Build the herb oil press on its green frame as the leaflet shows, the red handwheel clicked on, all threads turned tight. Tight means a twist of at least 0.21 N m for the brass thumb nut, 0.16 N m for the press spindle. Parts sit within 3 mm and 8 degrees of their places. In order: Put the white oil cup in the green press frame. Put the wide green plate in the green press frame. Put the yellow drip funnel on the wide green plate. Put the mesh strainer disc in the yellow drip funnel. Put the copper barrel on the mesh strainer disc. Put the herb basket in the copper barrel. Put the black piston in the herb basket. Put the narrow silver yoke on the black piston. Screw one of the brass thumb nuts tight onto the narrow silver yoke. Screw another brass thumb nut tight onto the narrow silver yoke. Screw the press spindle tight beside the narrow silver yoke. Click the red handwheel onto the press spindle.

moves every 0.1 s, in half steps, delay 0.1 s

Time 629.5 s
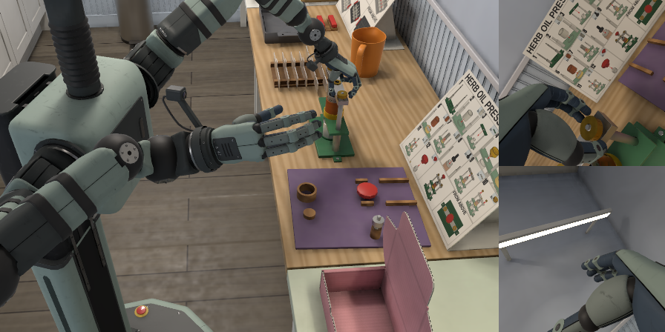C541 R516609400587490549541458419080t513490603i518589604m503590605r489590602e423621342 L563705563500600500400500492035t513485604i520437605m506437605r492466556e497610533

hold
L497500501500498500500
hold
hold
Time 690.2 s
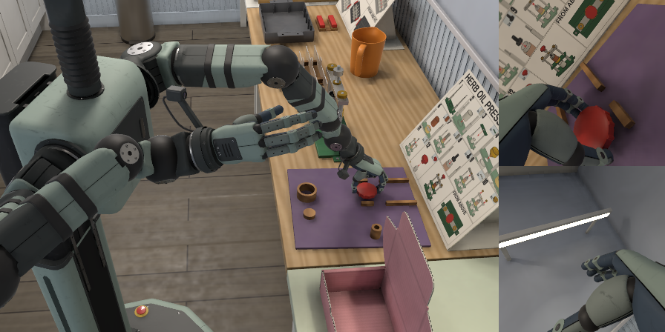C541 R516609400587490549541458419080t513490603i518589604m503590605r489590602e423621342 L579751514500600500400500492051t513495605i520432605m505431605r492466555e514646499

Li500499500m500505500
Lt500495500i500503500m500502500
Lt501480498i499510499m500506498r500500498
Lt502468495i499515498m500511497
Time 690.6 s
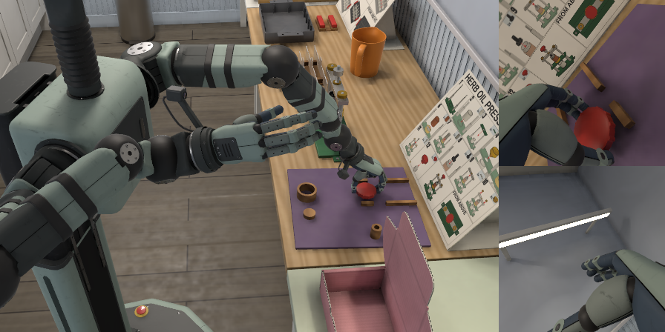C541 R516609400587490549541458419080t513490603i518589604m503590605r489590602e423621342 L579751514500600500400500492049t513495605i520433605m505433605r492466555e514646499

Lt502467493i499516497m500514496r500500497
Lt502467493i499518497m500516496
Lr500500498
Lr500500498
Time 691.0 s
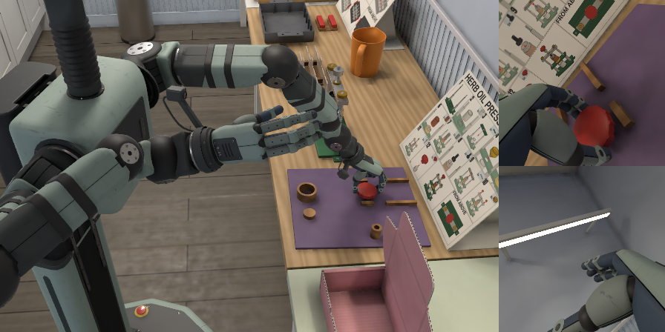C541 R516609400587490549541458419080t513490603i518589604m503590605r489590602e423621342 L579751514500600500400500492046t513493605i521434605m505434605r492466552e514646499

Lr500500498
hold
L497496501t503467492r500500498
L497482501
L498464503
L496448514i497518496m500516495r500499498
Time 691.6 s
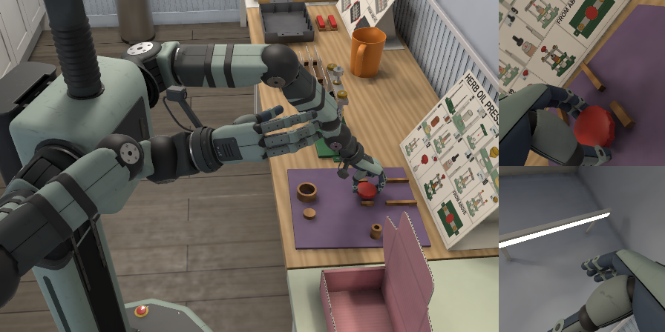C541 R516609400587490549541458419080t513490603i518589604m503590605r489590602e423621342 L579748514500600500400500492046t513492605i521433605m505434605r492466549e514643499

L491436525
L489424540
L486416553
L483416560r500499500
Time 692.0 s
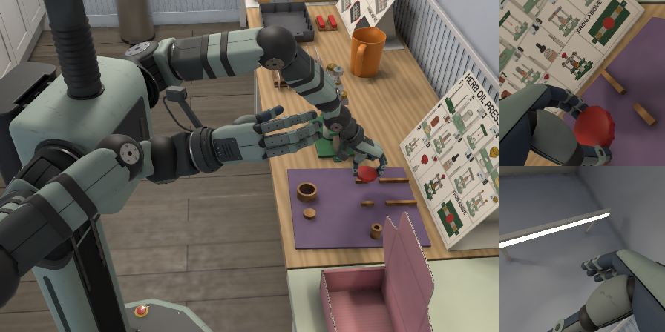C541 R516609400587490549541458419080t513490603i518589604m503590605r489590602e423621342 L577734520500600501400500492046t513492605i520433605m505434605r492465547e511630502

L483420565e482448529
L484422568
L483424569
L482426571
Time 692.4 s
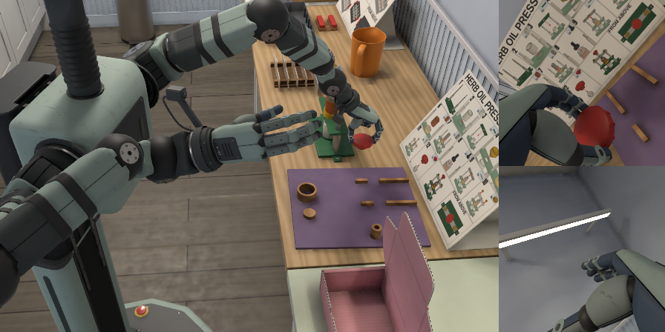C541 R516609400587490549541458419080t513490603i518589604m503590605r489590602e423621342 L574717534500600500400500492046t513492605i520433605m505434605r492464547e506618510

L479428574
L479432579
L479434579
L480436582
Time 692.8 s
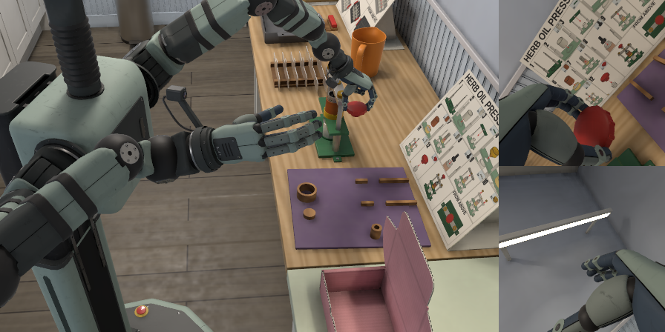C541 R516609400587490549541458419080t513490603i518589604m503590605r489590602e423622342 L570702551500600500400500492046t513492605i520433605m505434605r492464547e501610520

L480438582
L478444585
L478448585
L478458581
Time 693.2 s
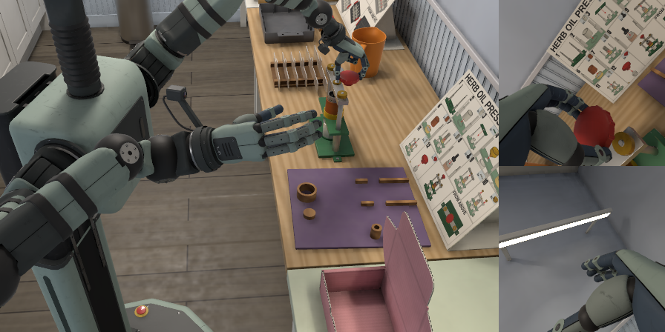C541 R516609400587490549541458419080t513490603i518589604m503590605r489590602e423622342 L566689569500600500400500492046t513492605i520433605m505434605r492464547e495607532

L480472570
L488494546
L493510522
L497510505
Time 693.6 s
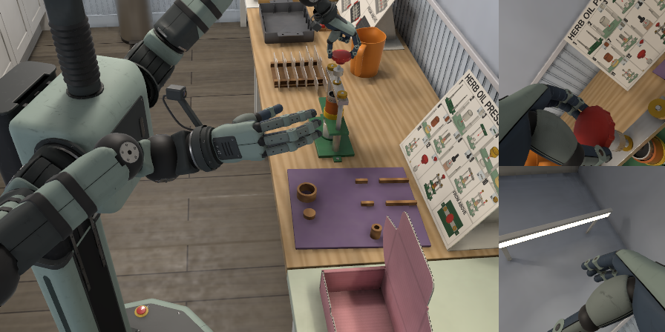C541 R516608401587490549541458419080t513490603i518589604m503590605r489590602e423622342 L563685582500600500400500492046t513492605i520433605m505434605r492464547e493609540

L498502499
hold
hold
hold
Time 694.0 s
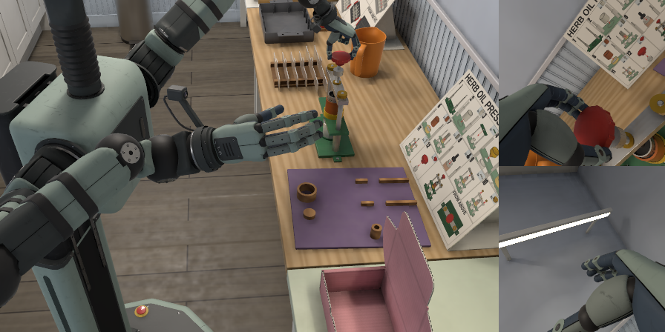C541 R516609400587490549541458419080t513490603i518589604m503590605r489590602e423621342 L563687582500600500400500492046t513492605i520433605m505434605r492464547e493609540

hold
L497498498
L498496496
L498496496
hold
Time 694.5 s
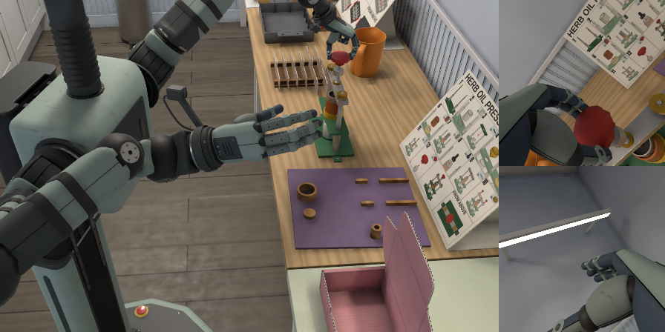C541 R516609400587490549541458419080t513490603i518589604m503590605r489590602e423621342 L563686582500600500400500492046t513492605i520433605m505434605r492464547e493609540

hold
hold
L496500500
L494504501
L494506501
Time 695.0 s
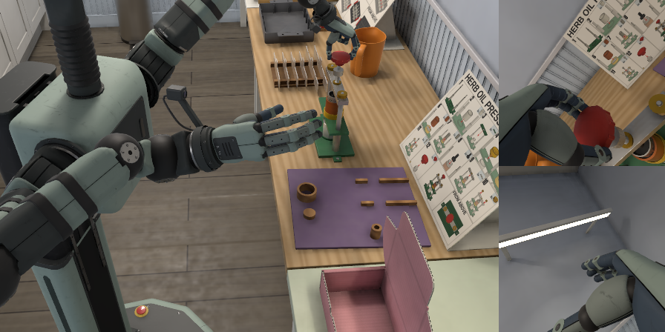C541 R516609400587490549541458419080t513490603i518589604m503590605r489590602e423621342 L563687582500600500400500492046t513492605i520433605m505434605r492464547e493609540

L496508500
L496510500
L497508501
L498508499
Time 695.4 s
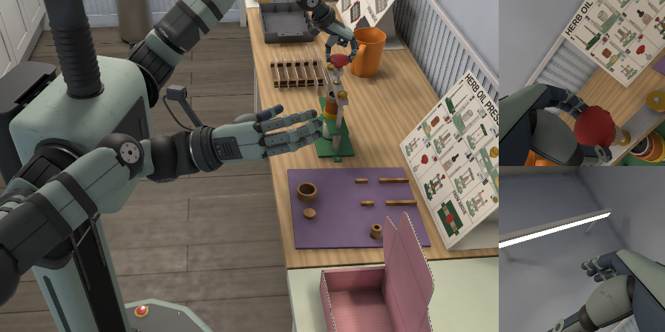C541 R516609400587490549541458419080t513490603i518589604m503590605r489590602e423621342 L563689582500600500400500492046t513492605i520433605m505434605r492464547e493610540

L497508501501500498500
L496508500
L497508498
L498510499
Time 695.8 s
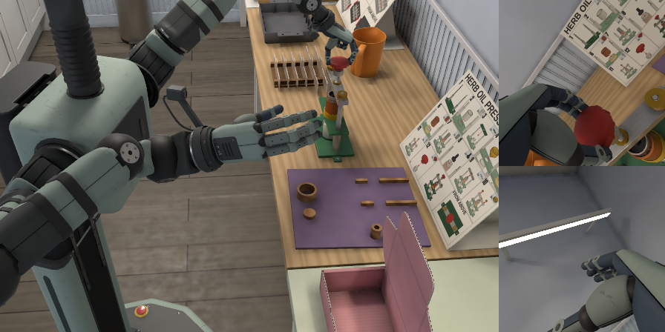C541 R516609400587490549541458419080t513490603i518589604m503590605r489590602e423621342 L563691582501600501400501492046t513493604i520434605m505434605r492464547e494611540

L497512501
L497516501
L497520501
L497524501
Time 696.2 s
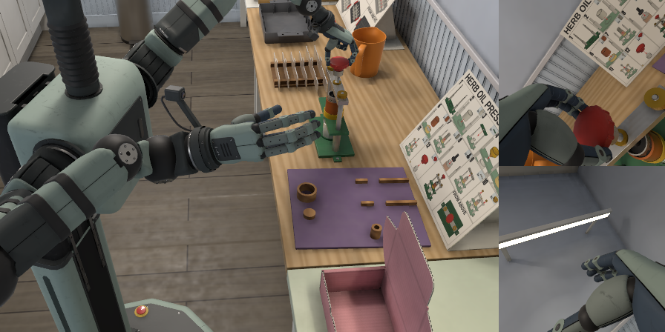C541 R515608400587490549541458419080t513490603i518589604m503590605r489590602e423621342 L563691582501600501400501492046t513493604i520434605m505435605r492464547e494611540

L497528501
L496528502
hold
hold
L497510501
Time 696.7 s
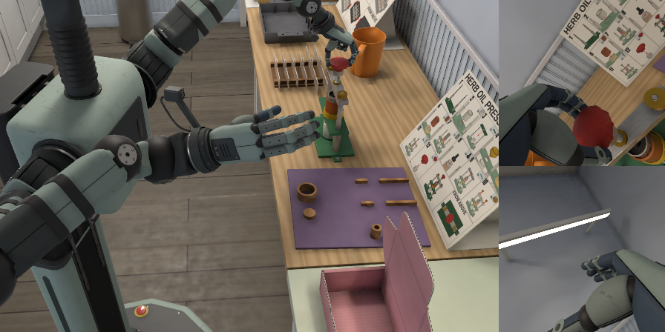C541 R515609400587490549541458419080t513490603i518589604m503590605r489590602e423622342 L563692582502600502400502492046t513493604i519434605m505435604r492464547e495612541

L497496501
L497494501
L497492498
L497490498
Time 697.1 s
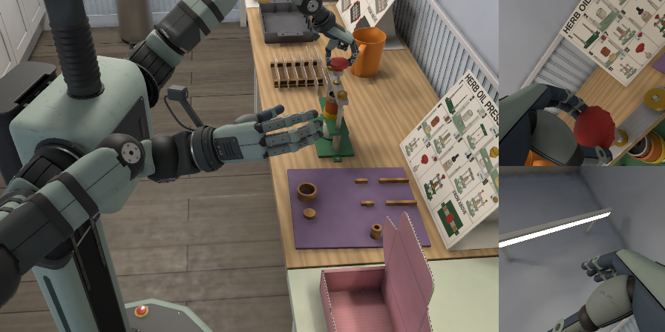C541 R516609400587490549541458419080t513490603i518589604m503590605r489590602e423622342 L563691582500600501400500492046t513493604i520434605m505435605r492464547e494611540

L497488498
hold
hold
hold
L495496497
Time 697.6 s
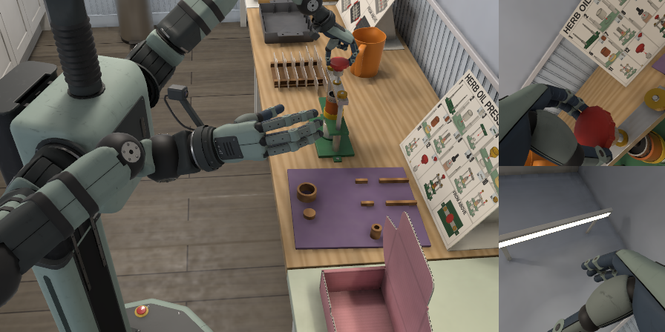C541 R516609401587490549541458419080t513490603i518589604m503590605r489590602e423622342 L563691582501600501400501492046t513493604i520434605m505435605r492464547e494611540

hold
hold
hold
L497496498500500500500
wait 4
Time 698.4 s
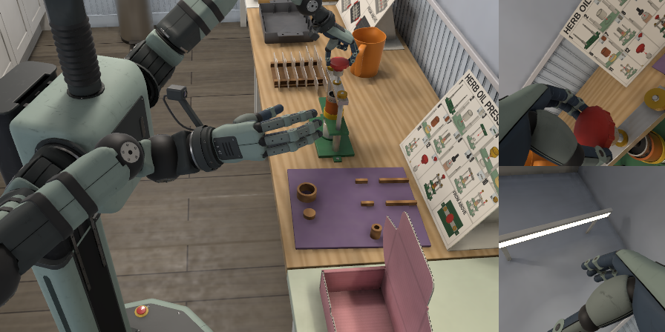C541 R516609400587490549541458419080t513490603i518589604m503590605r489590602e423621342 L563691582501600501400501492047t513494604i520434605m505435605r492464547e494611540

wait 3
L497498498t501472496i499513498m500512497
Lt500489499i500505499m500505499
Lt500501500i500499500m500499500
hold
Lt500501500
Li500499500m500499500
Lt500502500i500498500m500498500
Lt500504500i500493500m500493500r500501502
Lt500505500i500491500m500490500r500501504
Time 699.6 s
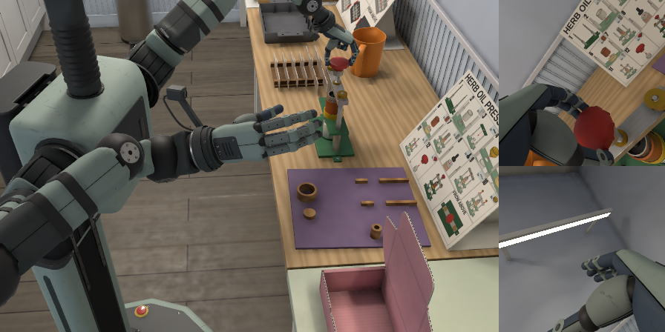C541 R516609400587490549541458419080t513490603i518589604m503590605r489590602e423621342 L563691582501600501400501492054t513498604i520430605m505431605r492465548e494611540

Lt500505500i500490500m500490500r500502505
Lt500503500i500494500r500501505
Lt500501500r500500504
Lt500499500
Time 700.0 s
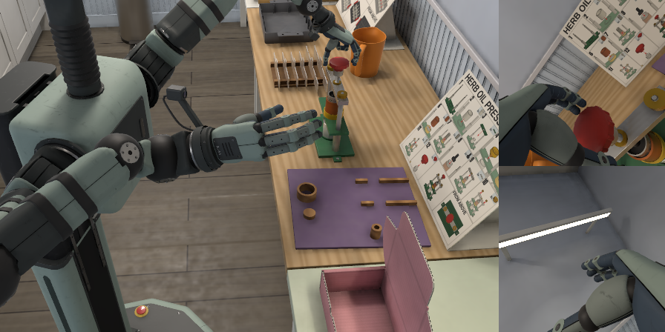C541 R516609400587490549541458419080t513490603i518589604m503590605r489590602e423621342 L563691582501600501400501492069t513502604i520421605m505421605r492466554e494611540

Lm500499500
Lr500500501
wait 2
L497474501
L493450500t500501500i500499500m500499500
